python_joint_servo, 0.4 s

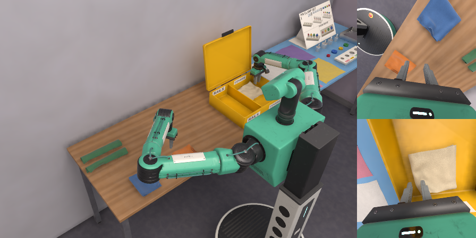R joints 87 55 -102 59 93 -77 4, 677 -584 71, 0 -6 -100, 1 100 -6, 23. L joints 111 68 -113 119 95 -83 -12, 492 346 185, 1 -1 -100, 87 49 0, 40. Torso joints 620. Base. Camera -554 1061 1519, 59 -45 -67, -62 -79 -1
right.servo_j([1.520, 0.967, -1.780, 1.022, 1.619, -1.345, 0.068])
right.gripper.move(0.023)
left.servo_j([1.939, 1.182, -1.967, 2.071, 1.665, -1.447, -0.202])
left.gripper.move(0.040)
torso.move(0.620)
base.move(0.000, 0.000, 0.000)

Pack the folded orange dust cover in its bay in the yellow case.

right.servo_j([1.625, 1.021, -1.813, 1.168, 1.635, -1.407, 0.150])
right.gripper.move(0.026)
left.servo_j([1.934, 1.184, -1.954, 2.071, 1.666, -1.454, -0.202])
torso.move(0.619)
